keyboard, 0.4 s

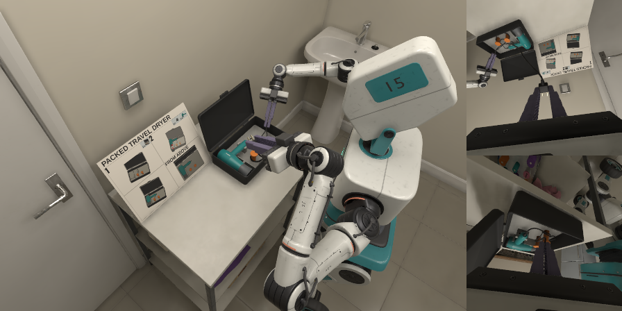R 181 1009 1003, -22 62 -76, 96 0 -28, 3. L 75 652 577, -54 51 67, -78 0 -63, 23. Base. Camera 1106, 2 78 63, 100 -2 0

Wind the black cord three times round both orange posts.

R> d11 f38 s6 i10 l3 x3 L> x23
